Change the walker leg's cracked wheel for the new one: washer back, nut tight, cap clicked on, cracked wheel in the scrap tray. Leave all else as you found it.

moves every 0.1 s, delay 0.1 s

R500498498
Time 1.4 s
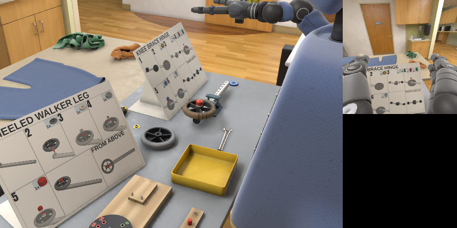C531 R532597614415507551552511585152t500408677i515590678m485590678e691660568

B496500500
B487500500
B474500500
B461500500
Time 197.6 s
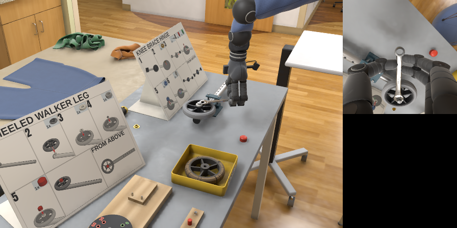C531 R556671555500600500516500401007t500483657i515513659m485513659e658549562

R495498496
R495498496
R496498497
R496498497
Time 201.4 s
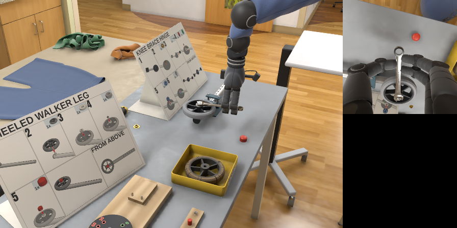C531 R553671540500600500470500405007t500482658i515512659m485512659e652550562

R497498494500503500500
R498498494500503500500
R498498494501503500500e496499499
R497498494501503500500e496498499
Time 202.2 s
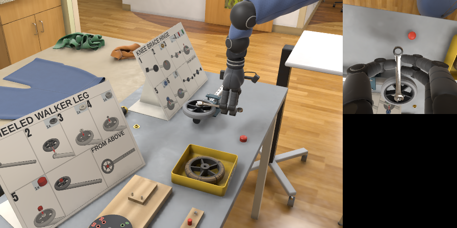C531 R552671538500600500464500407007t500482658i515511659m485512659e652549562

hold
hold
hold
R500499502500498500500
R502499505500494500500
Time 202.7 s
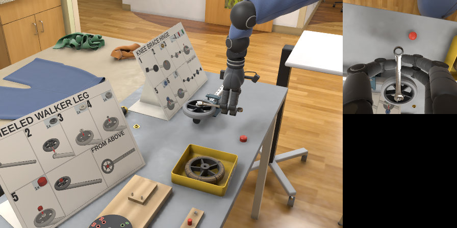C531 R552671539500600500465500406007t500482658i515511659m485512659e652550562

R503498504
R504498501
R506498499
R510498499
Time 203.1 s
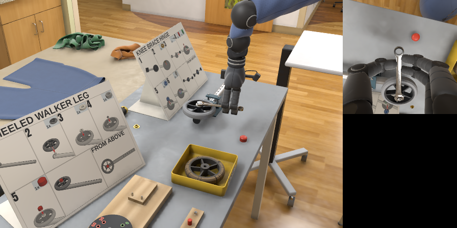C531 R554671540500600500469500405007t500483658i515512659m485513659e654550562

R513498498
R513497498
R509487497
R504478495500501500500
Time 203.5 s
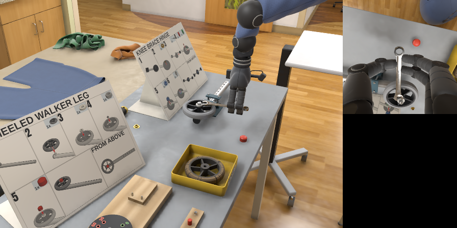C531 R559669540500600500469500405007t500483658i515512659m485513659e659550563

R497476489500508500500
R492481483500516499500e490490496
R488488480500522499500e485493497
R487493479499524499500e485498499
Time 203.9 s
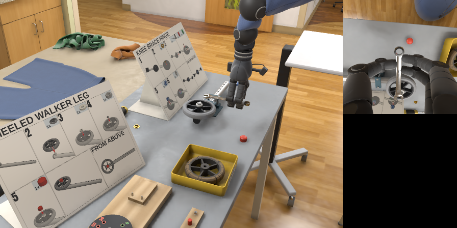C531 R556662534500600500451500413007t500483658i515512659m485513659e656546561

R488497479499525500500e486504501
R487498479499525500500e486503501
R487499479499526500500e485503500
R487498479499526500500e485503500
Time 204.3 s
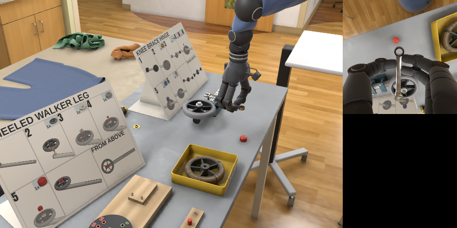C531 R551662526500600498423499437007t500483658i515512659m485513659e649546560

R487498479499526500500e485504500
R487499479499525500500t500512492e485504500
R487503480499525500500
R487505480499525500500
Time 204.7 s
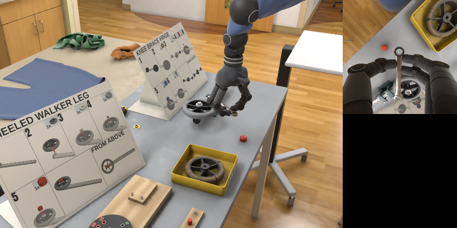C531 R546662517500600497405499469007t500483658i515512660m485513659e642547560

R489509483499526499500
R492514485499526499500e486512502
R494518489499525500500e491514503
R497521492499525500500
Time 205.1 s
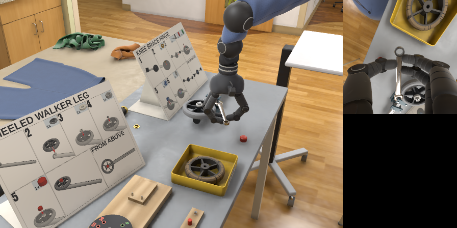C531 R542668511499600495400500506007t500483658i515513660m485513659e636551560

R499525496499523500500
R500529498500520499500
R500536499500512500500e494524506
R500541498e492526505
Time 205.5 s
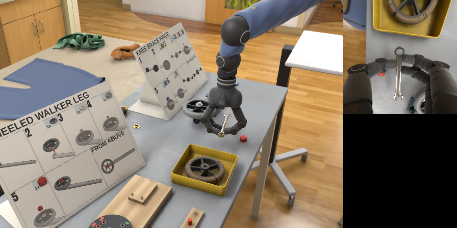C531 R542681511499600495406501533007t500483658i515513660m485513659e633560562

R501534499e496523505
R501523499e497516503
R500510499
hold
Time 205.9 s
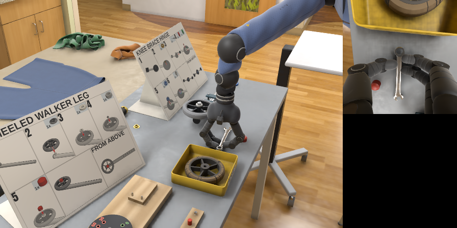C531 R542693511499600494406501534007t500483658i515513660m485513659e630566563

R500498498
hold
Rt500509496i500494497m500493497
Rt500503499i500498499m500497499
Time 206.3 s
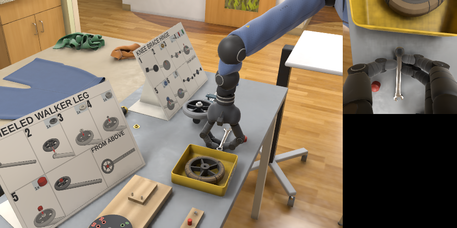C531 R542692511498600495406500533007t500483658i515513660m485513660e631566563

R500498499t500499500i500501500m500501500
R500497499t500498500i500502500m500502500
Rt500497499i500503500m500503499
R500497499t500496499i500504499m500504499
